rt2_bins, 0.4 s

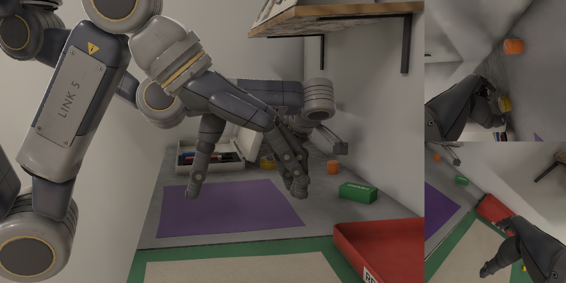R 449 -159 133, 0 0 -100, 100 0 0, 96, tips 15 -12 123, 21 106 124, 4 106 125, -13 107 122, -28 104 102. L 608 306 44, -55 49 -67, -67 -74 0, 39, tips 15 -9 124, 15 -84 126, 6 -43 74, -10 -40 66, -21 -39 60. Base. Camera 396 -544 274, 5 97 -22, 100 -6 -5

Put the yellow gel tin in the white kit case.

0 128 128 128 128 128 128 0 128 128 128 128 128 128 128 128 128 128 128 128 128 128 128 129 129 128 129 129 128 151 128 128 128 128 128 128 128 128 128 128 128 128 128 128 128 128 128 128
